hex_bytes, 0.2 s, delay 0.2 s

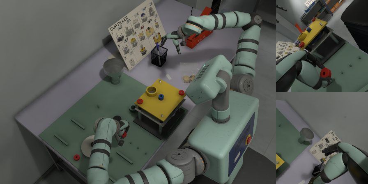R 151 897 1004, 0 100 0, -78 0 62, 81, tips 13 -10 103, 18 89 104, 3 90 105. L -79 1091 634, -1 100 -1, -56 -1 -83, 14, tips 13 -21 104, 13 -57 105, 6 -38 53. Base. Camera 1993, -1 78 63, 100 1 0

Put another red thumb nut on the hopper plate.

8008008008008008000008008008008008008008008008008B963D7428018069CBFFF7FC8108077F97F1807800800800800800800
